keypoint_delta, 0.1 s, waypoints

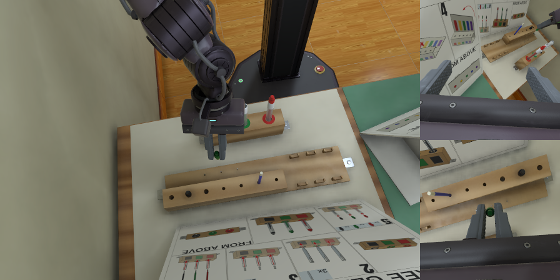R -45 553 218, -2 93 -38, -100 0 6, 12. L 434 427 382, -61 51 -61, -79 -33 52, 110. Base. Camera 1426, -10 91 41, 99 11 0

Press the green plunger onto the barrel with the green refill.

R552460594494500504518500500 L502500499498500504496500500 B500500500
